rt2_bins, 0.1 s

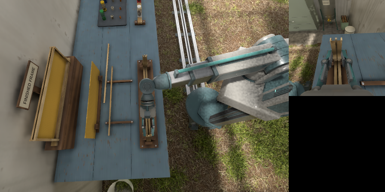R 422 561 109, -42 77 -49, 88 48 1, 25. Base. Camera 408 602 792, 16 -28 -95, -90 -45 -2

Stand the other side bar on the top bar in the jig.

0 128 128 127 128 128 128 255 128 128 128
